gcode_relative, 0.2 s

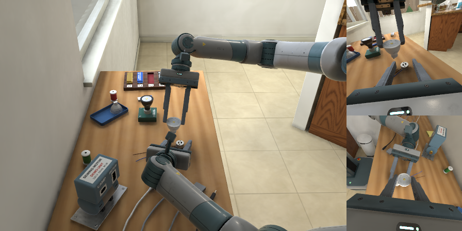R 554 -397 950, 14 67 -73, 99 -15 5, 49. L 535 -378 870, -27 -89 -36, -96 29 0, 58. Camera 582 465 1587, -2 -81 -58, -100 2 1

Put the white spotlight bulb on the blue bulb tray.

T1 G91 G1 X24.3 Y-13.3 Z1.8 A-6.9 B-1.3 C4.8 S38.6
T2 G91 G1 X2.7 Y8.3 Z4.7
